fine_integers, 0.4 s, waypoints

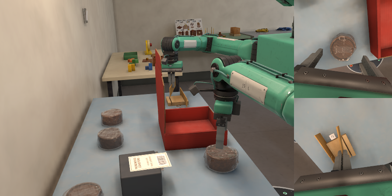R 491 -351 103, -1 0 -100, 96 -27 -1, 2. L 411 232 105, 4 -2 -100, -39 -92 0, 110. Base. Camera 645 960 492, -2 -95 -32, -100 4 -6
49064,-35119,10333,-25040,-18919,71,198,41111,23199,10534,30692,-6153,721,11000,0,0,0

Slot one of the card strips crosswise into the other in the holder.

48216,-35632,10373,-27611,-14914,97,0,41116,23192,10534,30692,-6153,719,11000,19,-12,-5
